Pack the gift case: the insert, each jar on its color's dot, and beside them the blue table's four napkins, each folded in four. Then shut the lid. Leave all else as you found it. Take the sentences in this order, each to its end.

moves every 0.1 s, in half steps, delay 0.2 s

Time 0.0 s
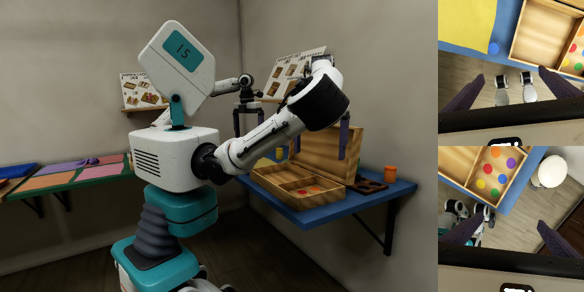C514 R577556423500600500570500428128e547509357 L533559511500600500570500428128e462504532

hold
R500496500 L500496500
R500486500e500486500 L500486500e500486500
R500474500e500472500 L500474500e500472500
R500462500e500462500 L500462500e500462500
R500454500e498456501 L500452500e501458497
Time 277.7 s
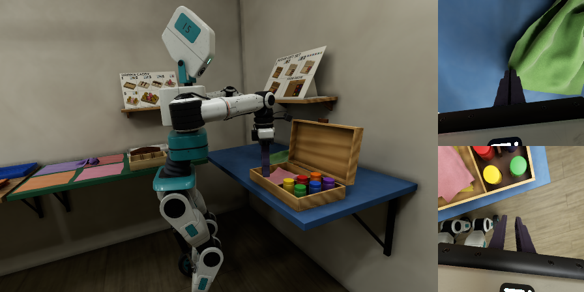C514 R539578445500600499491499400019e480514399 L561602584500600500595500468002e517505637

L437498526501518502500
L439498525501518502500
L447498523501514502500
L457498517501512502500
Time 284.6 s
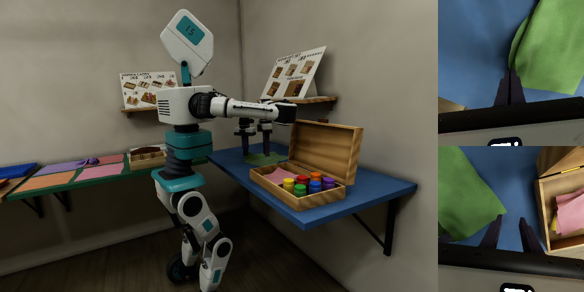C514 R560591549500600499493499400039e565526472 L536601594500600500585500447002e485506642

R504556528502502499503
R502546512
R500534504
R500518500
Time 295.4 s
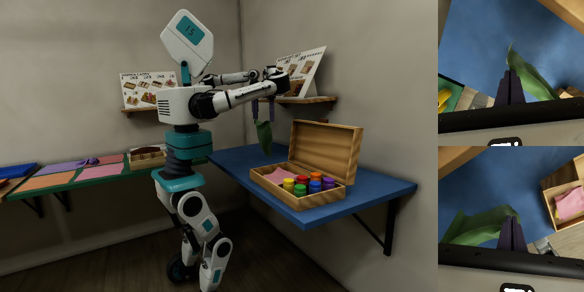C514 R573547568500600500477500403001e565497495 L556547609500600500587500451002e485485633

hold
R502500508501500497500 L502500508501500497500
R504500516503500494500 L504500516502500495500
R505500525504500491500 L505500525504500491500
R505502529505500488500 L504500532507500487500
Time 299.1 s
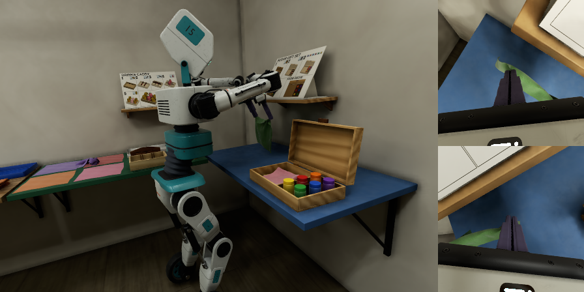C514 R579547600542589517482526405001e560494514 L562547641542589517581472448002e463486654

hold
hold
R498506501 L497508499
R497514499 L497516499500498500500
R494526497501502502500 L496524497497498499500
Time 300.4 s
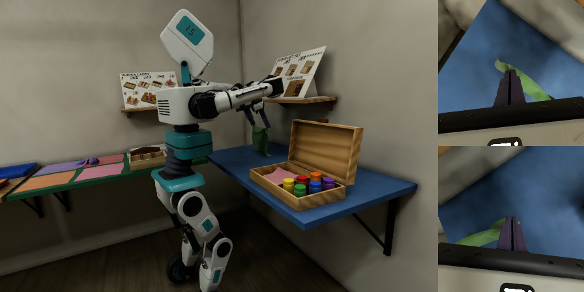C514 R573561595537591515478525406001e563500511 L555561637537592516584474452002e462489656

R464530472496500509500 L462532473496500509500
R462532473496500509500 L462532473496500509500
R464532472496500509500 L464532472496500509500
R465532474496500509500 L464530472496500509500
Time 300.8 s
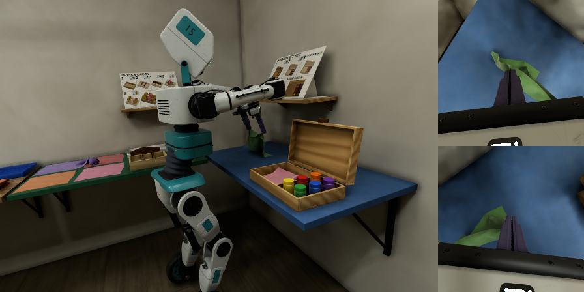C514 R565568589531594513477521405001e564503508 L547568631531594513585478453002e461491657

R463532475496500509500 L464530472496500509500
R462530473496500509500 L463530475496500509500
R464530472496500509500 L463530475496500509500
R464530472496500509500 L464530472496500509500e502502499
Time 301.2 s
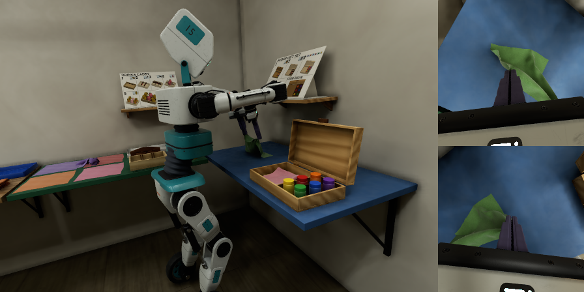C514 R557575584525596510475517405001e565507506 L539575625525596510587483453002e461493658

R462530473496500509500e502510492 L462530473496500509500
R462530473496500509500 L462528473496500509500
R462528473496500509500 L461528471496500509500
R461528471495500512500 L461530471497500511500
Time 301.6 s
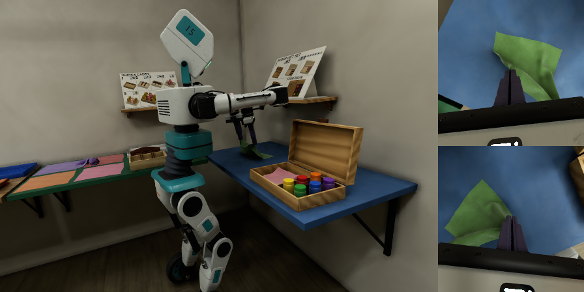C514 R548582577519598508474512404001e566510504 L531581619519598508588487454002e461494658

R461528471495500512500 L462530473497500511500
R461530471496500509500 L462530473494500510500
R462528473496500509500 L462528473494500510500
R462528473496500509500 L460526474496500509500
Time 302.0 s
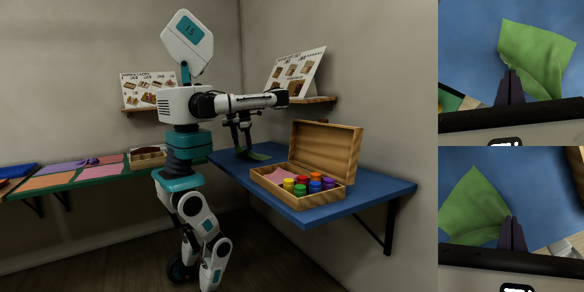C514 R540588571511599505474507404001e566514502 L523588613511599505589492454002e463496658

R460526474496500509500 L459526472496500509500
R458522473496500509500 L459524472498500508500
R458518473497500506500 L458518475497500506500
R462514478498500505500 L462514478498500505500
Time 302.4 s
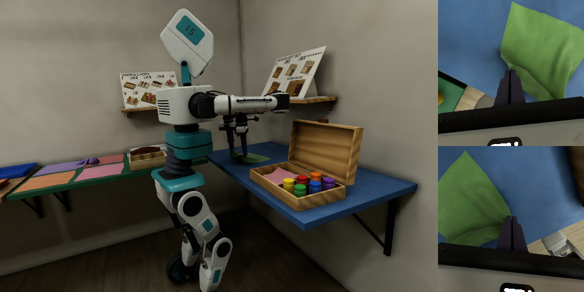C514 R531594565505600502474503404001e566518500 L514594607504600502589497454002e464499658

R469510481497500504500 L467510482497500504500e503498496
R476506486 L474506487e499494498
R483504491499500503500 L483504491499500503500
R491502496 L491502496
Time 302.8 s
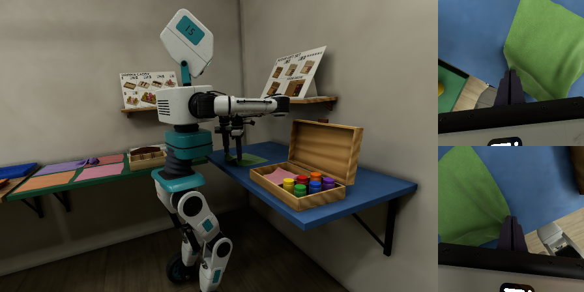C514 R523597560501600500473500404001e566521500 L506597602501600500589500454002e465501658

hold
hold
hold
R503506501 L503506501
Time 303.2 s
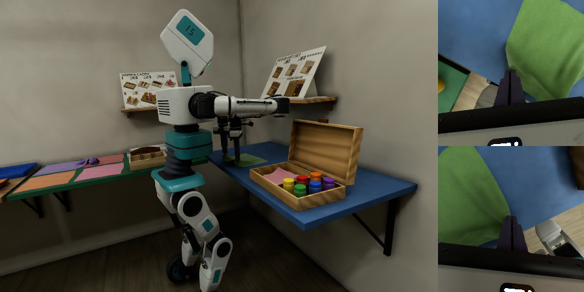C514 R521598559500600500473500404001e566521500 L503598601500600500589500454002e465500658

R505514502 L505514502
R508522502 L506522503
R508528502 L507528505
R507530501 L507530505
R504530500 L504530503
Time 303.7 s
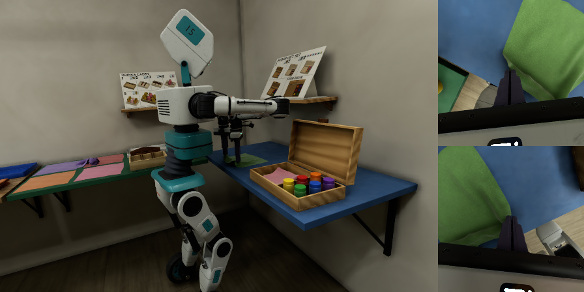C514 R522600559500600500474500404001e566523500 L504600601499600500589501454002e466502657

R503524501 L501524502
R500516500 L498516501
R499508498 L500508500
hold
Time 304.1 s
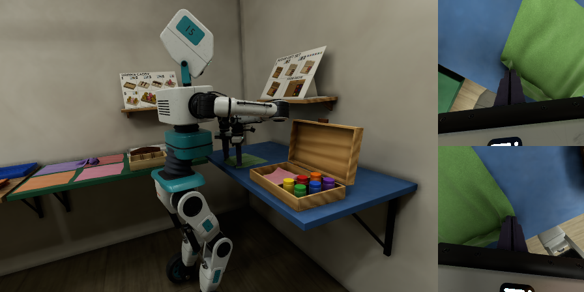C514 R523607560500600500473500404001e566526499 L505607602499600500589501454002e467506657

L500500500
hold
R500500500500500500518 L500500500500500500518
hold
hold
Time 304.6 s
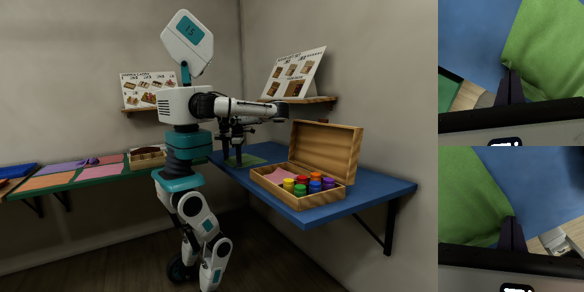C514 R523608559500600500473500404001e566527499 L505608602500600500589500454002e467507657

hold
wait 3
R499500498 L497500502
R499500494 L495500503
R497500490 L491498505
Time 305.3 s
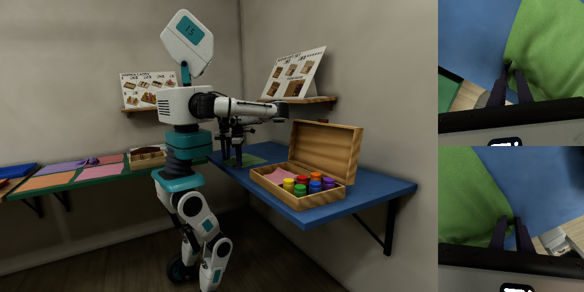C514 R523608559500600500473500404019e566527499 L505608602500600500589500454020e467507657

R496498489 L489498504
R494498485 L485500506
R493500483 L483500507
R493500483e500494496 L483500507
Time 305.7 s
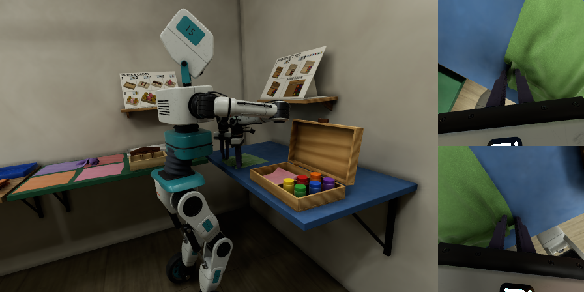C514 R522608558500600500474500404019e566527498 L503607602500600500589500454020e466506658

R493500483 L482500508
R492498482 L482498508
R492496482 L483494507
R495486487 L487486505
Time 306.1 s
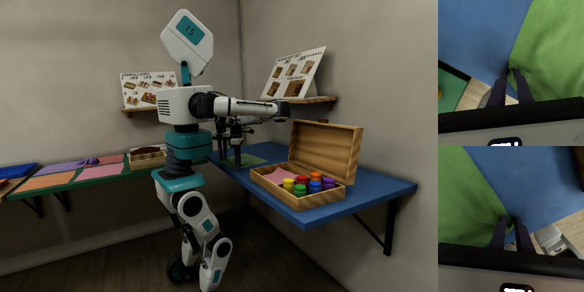C514 R521607554500600500474500404019e566526496 L500607604500600500589500454020e462506660

R498478492 L492478502
R498466497 L497468502
R500462500 L498462501
R500474500 L500474500
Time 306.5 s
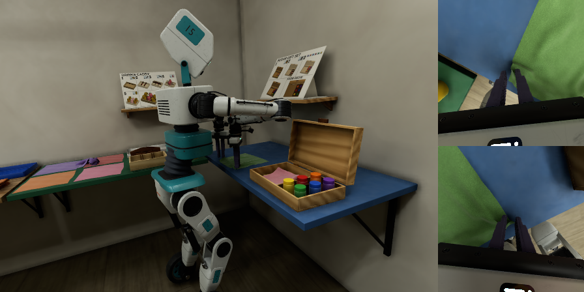C514 R519605551500600500474500404019e566525493 L497604605500600500589500454020e459504661

L500492500500500500500
L500500500
hold
hold
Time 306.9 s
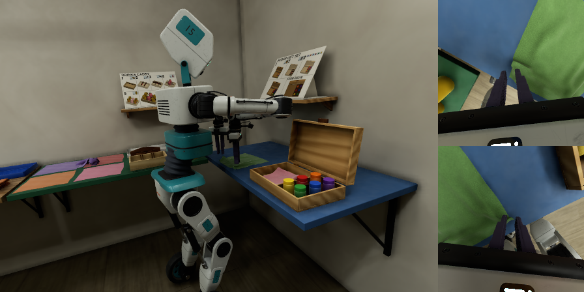C514 R519599551500600500473500404019e567522493 L497599605500600500589500454020e457502662

hold
R504498503500506500500 L504498503500496500500
R508494507500512500500 L507494505500492500500
R515490510500516500500 L512488509500486500500
R518486511500520500500 L514486513500480500500
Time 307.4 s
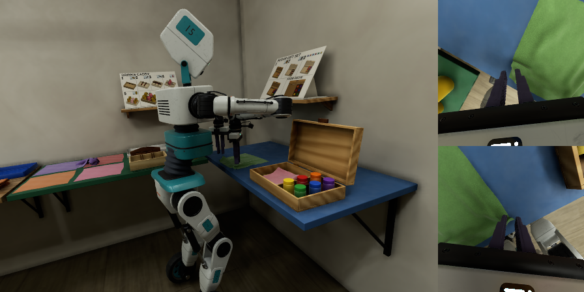C514 R520599551500600500470500404019e567522493 L497599606500600500590500456020e457502662

R522484515500528500500 L518484515500476500500
R526482518500532500500 L520480516500472500500e498486497
R529480518500534500500 L523480517500470500500
R528480517500534500504 L523482517500470500504
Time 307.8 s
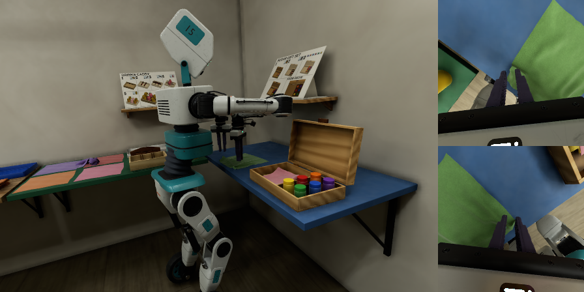C514 R524596554499600500454500411019e567520493 L500595609500600500596500471020e456500662

R529484518500534500500 L523484517500470500500
R529490518500532500511 L524490514500470500511
R529494518500532500500 L526496513500470500500
R529498518499534498507 L526500513500470500506
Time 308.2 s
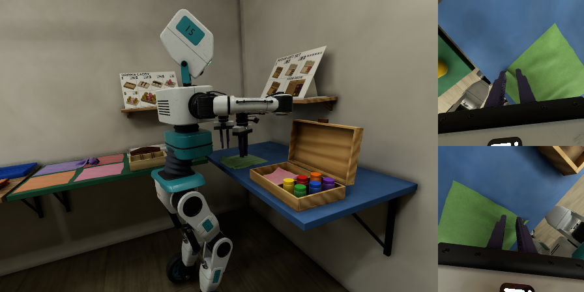C514 R530592558499600500433499426030e567519492 L505592612500600500600500494031e455498662

R530500520499534498500 L525500511502472499500
R529500518500532500504 L525500511502472499505
R525500516502528499500e501492502 L522500511500474500500
R521502513502524499500 L519500510500478500500e507496496
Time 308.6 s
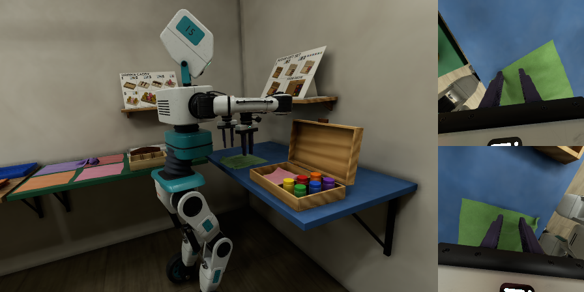C514 R537591562499600499416499445041e567519494 L511591615500600500599500516042e457498661

R515500510500518500500 L514498508500484500500e507492496
R511500508500512500500 L509498504499490498500
R505500504500506500500 L505502502
R501500502502502499503 L503500501502498499503
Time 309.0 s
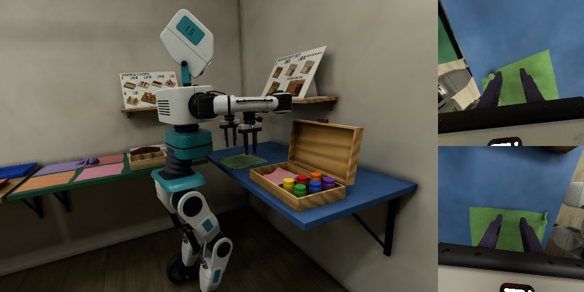C514 R541591565499600500408499460041e567517495 L515591617499600500595501531042e459498660

hold
R502500499500500500500
hold
hold
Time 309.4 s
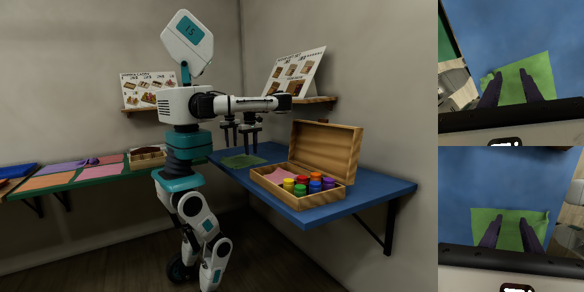C514 R541592565500600500408500462041e567517495 L515591617500600500595500532043e459498660

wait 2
R498504501 L499506498498498501500
R497510502502498499500 L499510498497496499500
R497518502503494501500 L500514496497494499500
R498522501504494503500 L499518494497492499500
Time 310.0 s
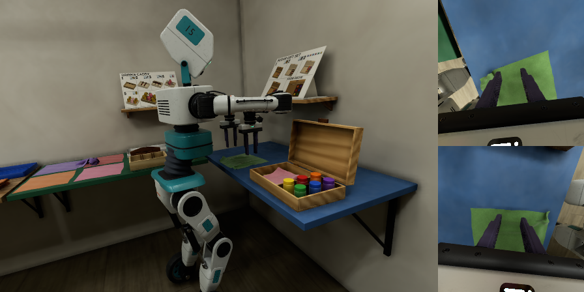C514 R541592565499600500408499462044e567518495 L515592617500600500594500533045e459498660

R497528502504494503500 L500524491497488499500
R496532505504492503500 L500530491496486497500
R497534504504492503500 L501532493496486497500
R497532502503494501500 L499532494496488497500
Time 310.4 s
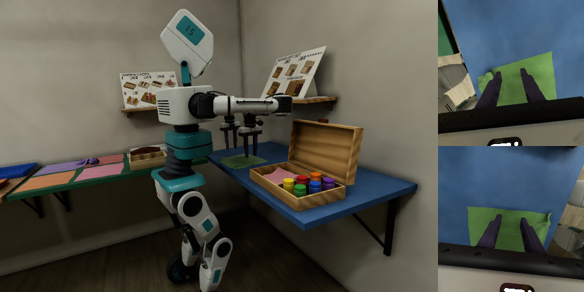C514 R541597566498600502409499458044e567520494 L515596615501600498592500539045e460501660

R498528501 L500530496
R498524501 L499528498
R500518500 L500522500
R500512500 L500516500
